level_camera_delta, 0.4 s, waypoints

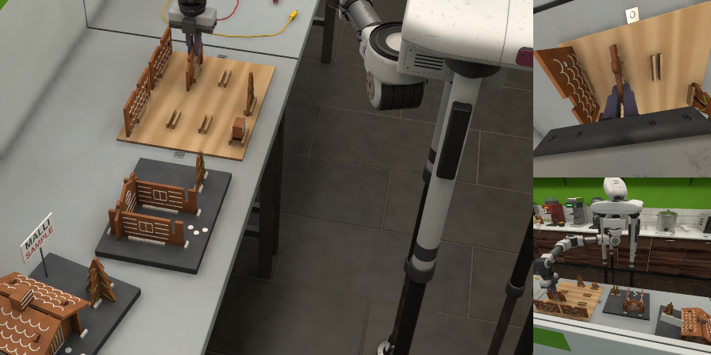R -151 1300 1841, 0 100 0, 98 0 -22, 6. Base. Camera 1383, 2 69 73, 100 -3 0

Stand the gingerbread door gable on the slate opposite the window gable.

R500495500500500500499 B500500500
